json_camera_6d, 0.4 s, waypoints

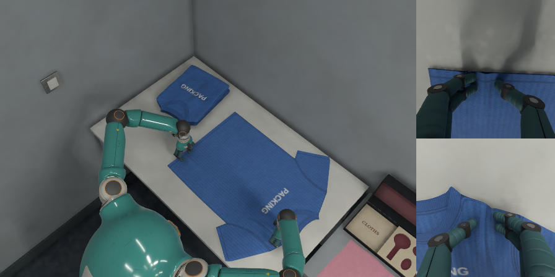R 315 446 1846, 1 56 83, -71 59 -38, 29, tips 0 -24 146, 12 21 147, -12 23 146. L -114 80 2093, 1 55 83, 72 -58 38, 30, tips 0 24 145, 12 -24 146, -12 -22 146. Base. Camera 1801, 0 -56 -83
{"right": {"position": [0.315, 0.446, 1.846], "rotation": [0.703, 0.587, -0.402, -0.711, 0.588, -0.385], "gripper": 0.029, "thumb": [0.000, -0.024, 0.146], "index": [0.012, 0.021, 0.147], "middle": [-0.012, 0.023, 0.146]}, "left": {"position": [-0.114, 0.080, 2.093], "rotation": [-0.699, -0.593, 0.400, 0.715, -0.584, 0.384], "gripper": 0.030, "thumb": [0.000, 0.024, 0.145], "index": [0.012, -0.024, 0.146], "middle": [-0.012, -0.022, 0.146]}, "base": [0.000, 0.000, 0.000]}

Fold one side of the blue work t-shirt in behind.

{"right": {"position": [0.316, 0.448, 1.848], "rotation": [0.699, 0.589, -0.405, -0.715, 0.582, -0.388], "gripper": 0.015, "thumb": [0.000, -0.017, 0.145], "index": [0.012, 0.014, 0.147], "middle": [-0.012, 0.017, 0.146]}, "left": {"position": [-0.115, 0.081, 2.096], "rotation": [-0.700, -0.594, 0.397, 0.714, -0.586, 0.383], "gripper": 0.018, "thumb": [0.000, 0.018, 0.145], "index": [0.012, -0.019, 0.146], "middle": [-0.012, -0.015, 0.146]}, "base": [0.000, 0.000, 0.000]}
